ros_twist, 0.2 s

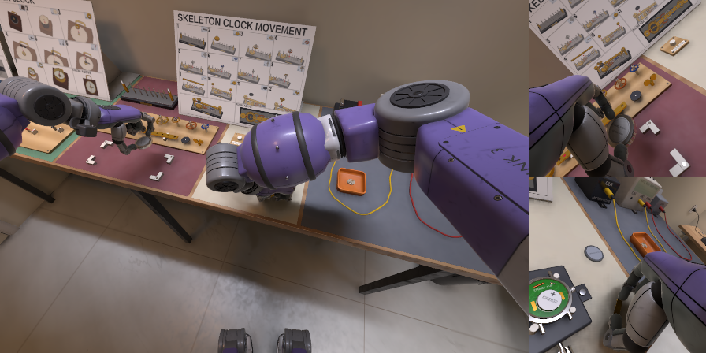R 426 -28 812, 1 -2 -100, 32 -95 3, 11, tips 17 28 107, 18 65 108, 7 43 69, -10 41 61. L 545 329 888, 0 0 -100, -91 42 0, 24, tips 16 -20 107, 17 -73 108, 6 -45 63, -10 -43 56. Base. Camera 155 0 1307, 56 0 -83, 0 -100 0

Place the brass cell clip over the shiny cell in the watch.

right_twist: {linear: {x: 0.011, y: 0.017, z: 0.088}, angular: {x: 0.00, y: -0.01, z: -0.22}}
right_gripper: {position: 0.009}
right_thumb: {thumb_x: 0.000, thumb_y: 0.000, thumb_z: 0.000}
right_index: {index_x: 0.000, index_y: 0.000, index_z: 0.000}
right_middle: {middle_x: 0.000, middle_y: 0.000, middle_z: 0.000}
right_ring: {ring_x: 0.000, ring_y: 0.000, ring_z: 0.000}
left_twist: {linear: {x: 0.000, y: 0.000, z: 0.000}, angular: {x: 0.00, y: 0.00, z: 0.00}}
left_gripper: {position: 0.009}
left_thumb: {thumb_x: 0.000, thumb_y: 0.000, thumb_z: 0.000}
left_index: {index_x: 0.000, index_y: 0.000, index_z: 0.000}
left_middle: {middle_x: 0.000, middle_y: 0.000, middle_z: 0.000}
left_ring: {ring_x: 0.000, ring_y: 0.000, ring_z: 0.000}
cmd_vel: {linear: {x: 0.000, y: 0.000}, angular: {z: 0.00}}
